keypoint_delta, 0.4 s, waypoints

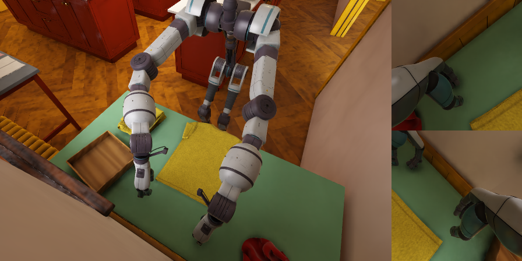R -201 893 304, 3 99 11, -17 11 -98, 34, tips 21 31 153, 30 85 155, 6 85 155. L 65 939 132, 16 96 24, 53 -29 79, 34, tips 21 -30 153, 30 -85 155, 6 -85 154. Base. Camera 974, 2 82 58, 100 -2 0

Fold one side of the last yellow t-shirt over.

R517456547488507474499494472t500499500i500500500m500500500 L500500500502498503497501496t500500500i500500500m500500500 B500500500
